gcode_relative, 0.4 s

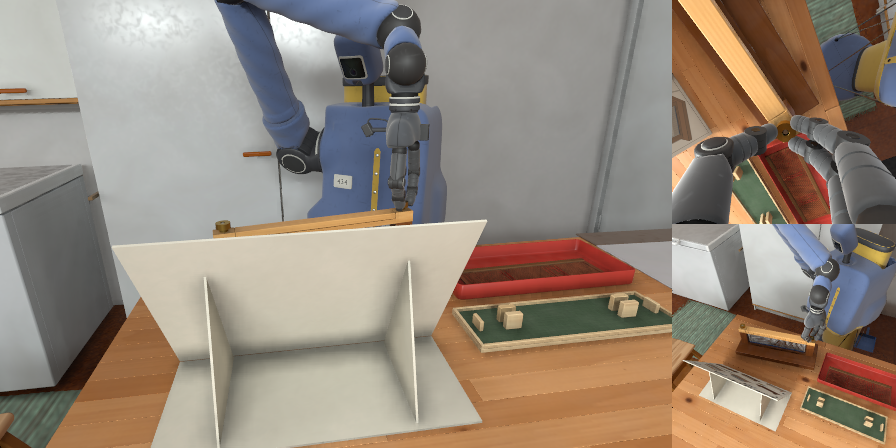R 487 212 1040, 0 0 -100, -100 -3 0, 15, tips 0 -20 176, 15 18 177, -15 17 177. Base. Camera 1318 403 1283, -87 -36 -33, -37 93 -2

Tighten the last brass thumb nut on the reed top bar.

G91 G1 X-1.1 Y-0.9 Z-0.1 A0.0 B-0.1 C-42.2 S0.5
